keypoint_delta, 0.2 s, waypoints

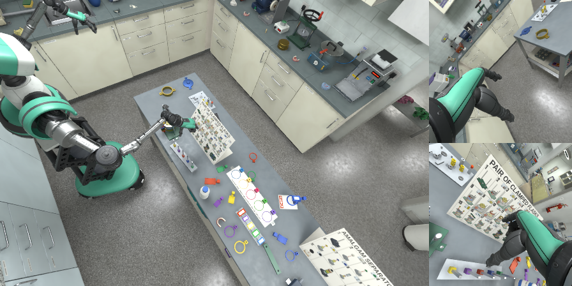R -47 1037 607, 9 99 -15, 88 0 48, 71, tips 15 -12 123, 16 104 124, 7 44 74, -10 40 66, -22 39 59. L -749 888 1229, 0 100 0, -93 0 -37, 94, tips 15 8 124, 23 -99 126, 7 -102 126, -10 -40 66, -22 -39 60. Base. Camera 1214, 9 88 46, 99 -10 0

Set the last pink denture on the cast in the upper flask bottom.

R500500500504500502496500498i500502500m500500500r500500500l501500499 L500500500504500502496500499t500500500i500497499m500500500r500500499l500500500 B503497496
